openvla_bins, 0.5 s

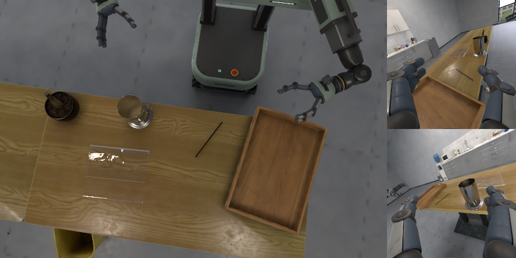R -283 -352 978, 34 94 -6, -87 34 35, 126, tips 0 -75 146, 12 74 147, -12 74 147. L 337 -87 916, -92 40 6, -32 -81 49, 103, tips 0 61 146, 12 -59 147, -12 -59 147. Camera 1922, -2 -15 -99

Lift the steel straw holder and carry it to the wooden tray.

134 183 164 139 97 143 255 128 128 128 128 128 128 128 128 128 99 136 147 94 175 174 143 128 120 127 128 140 121 128 140 121
